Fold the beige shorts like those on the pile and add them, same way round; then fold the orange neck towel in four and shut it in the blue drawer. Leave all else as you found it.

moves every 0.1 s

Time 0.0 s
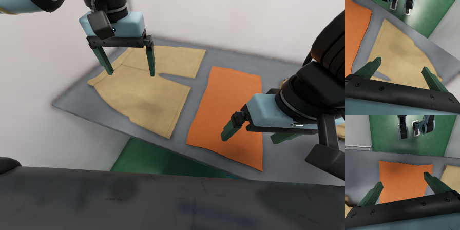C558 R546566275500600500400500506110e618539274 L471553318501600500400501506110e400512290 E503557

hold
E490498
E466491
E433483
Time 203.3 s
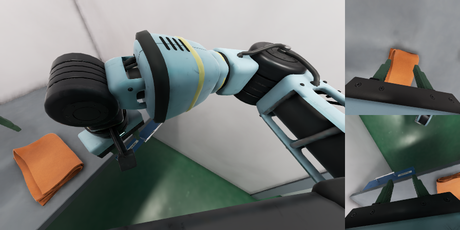C548 R467576289492598517432507427050e545530303 L371577295489598515553493585060e356539214 E492548

R505504505504495500500 L500500500500505500500
R509507510508490500500 L500501501500510500500
R511508513509488500500 L501501501500513500500
R511509514510488500500 L501501501501513499500
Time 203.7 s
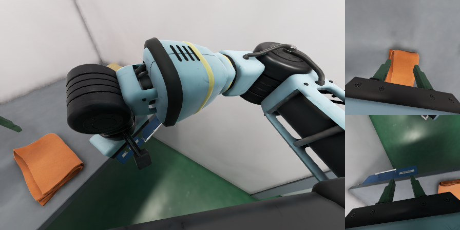C548 R470579293490596525441515421040e549530304 L371577295491598516563493577060e356539214 E492548

R511510514510488500500 L501501501501513499500
R511510513510488500500 L500501502500513500500
R512511514510488500500 L500501502500513500500
R511512514509488500500 L501501502500513500500
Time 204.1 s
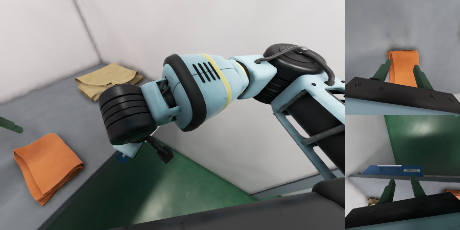C548 R475583299484591537456527414040e556532305 L372578296495598518577492564060e356539213 E492548

R510512514510487500500 L500501501501513499500
R510512514510487500500 L500501501501513499500
R510513514510488500500 L500502501500513500500
R509514515509488500500 L501502502500513500500
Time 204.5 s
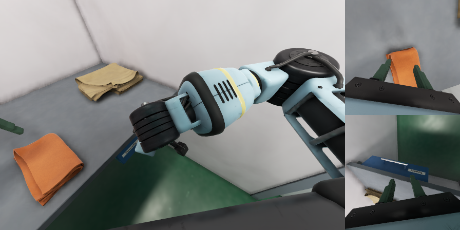C548 R480589306476585547473540413040e565534306 L372578297499598520588491547060e356540212 E492548

R508514514509488500500 L501502502500513500500
R508514514510488500500e518503499 L500501502501513500500
R508514513510488500500 L500501502501513499500
R507513513510488500500 L500501501500513499500
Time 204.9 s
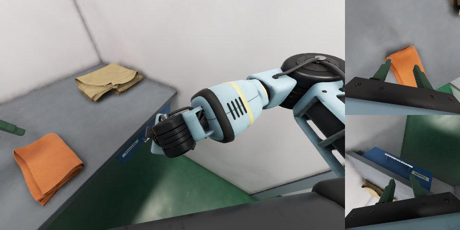C548 R483595312467578553488553416040e573536306 L372579298504598520595491529060e356540212 E492548

R506515513510488500500 L501502502500513500500
R505515512510488500500 L501502502500513500500
R505515511510488500500 L500502502500513500500
R504515511510487500500 L500501501501513499500
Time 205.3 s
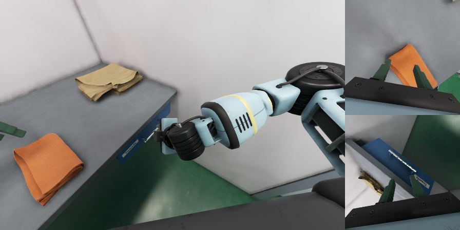C548 R486601317458570558503565424040e580541305 L372580298508598519599491510060e356540213 E492548

R503515511510487500500 L501501501501513499500
R503515511510488500500 L500501501500513500500
R502515509509488500500 L500502501500513500500
R502515509509488500500 L501502501500513500500
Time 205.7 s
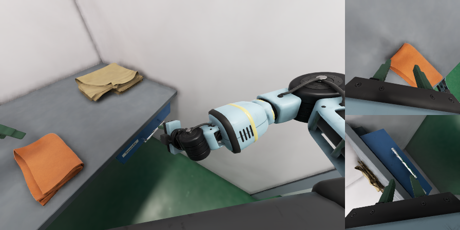C548 R487608322447561558517575436040e586546303 L372580299512598518599490490060e356541213 E492548

R501514509510488501500e511511496 L501501501501513500500
R500515508510488501500 L500501501501513499500
R499514507510488500500 L500501501500513499500
R499514507510488500500 L501501501500513500500
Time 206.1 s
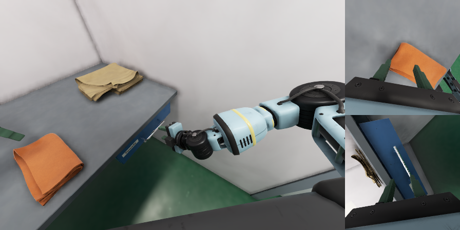C548 R487614325436553557527584452040e590551302 L372581299516597516595489471060e356541214 E492548

R499514506510487500500 L501501501500513500500
R499513505509487500500 L500501500500513500500
R498512505510488500500 L500501500500513500500
R498511504509489500500 L500501500501512499500
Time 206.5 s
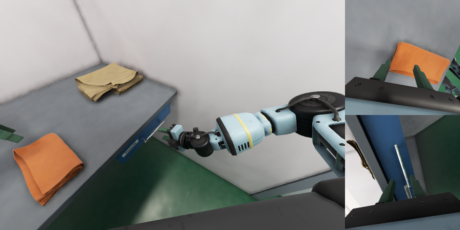C548 R486620328427545551534589471040e593557299 L373581299519597513587489453060e356541216 E492548

R499508502506493500500 L500500500501507499500
L500500500500502500500
Le500497501
hold
